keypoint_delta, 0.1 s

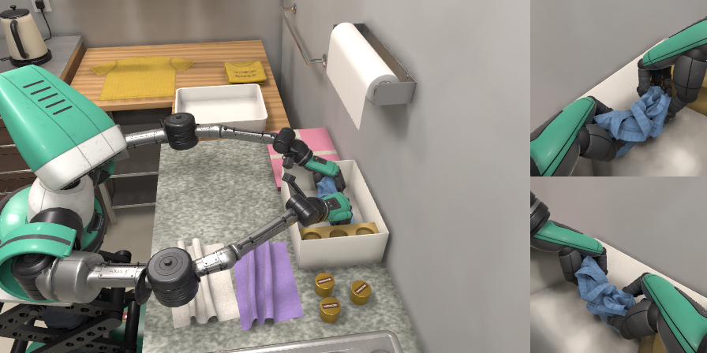R 194 837 845, 10 90 42, 88 -27 39, 5, tips 18 36 125, 22 56 127, 9 55 126, -12 45 120, -28 49 109. L 201 844 922, 23 95 -22, -96 26 12, 0, tips 15 -44 122, 21 -60 126, 5 -58 126, -13 -51 122, -28 -53 109. Base. Camera 890, 0 64 77, 100 0 0

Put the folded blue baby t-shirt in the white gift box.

R501502500501498502493501498t503546473i497471485m496485492r500499499l500500500 L500500500502499500494501501t506464477i499528487m500514493r500500500l500500500 B500500500
